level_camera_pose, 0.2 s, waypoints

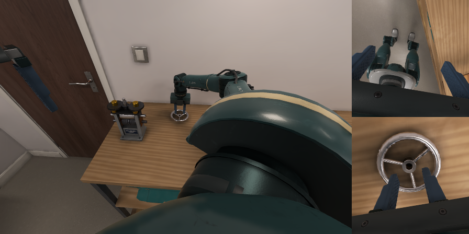R 25 521 643, -1 100 0, 100 1 -6, 39. L -242 128 130, 0 100 0, 58 0 81, 110. Base. Head -54 41. Camera 572, 0 66 75, 100 0 0
R506630411499600500600501494039 L439532282500600500558500581110 B500500500 E500500

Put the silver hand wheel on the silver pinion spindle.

R506631411499600500600501493039
